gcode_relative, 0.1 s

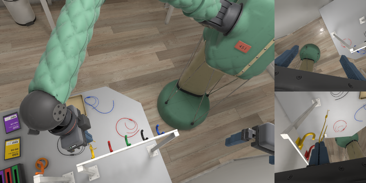R 843 -524 408, -4 35 -94, -74 -64 -21, 1. L 733 -99 544, 0 0 -100, 0 -100 0, 110. Camera 919 -408 977, -46 -5 -89, -35 93 13

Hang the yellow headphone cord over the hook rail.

T1 G91 G1 X8.1 Y8.9 Z-1.6 A-0.7 B-0.6 C0.1 S0.0
T2 G91 G1 X0.5 Y0.3 Z-0.2
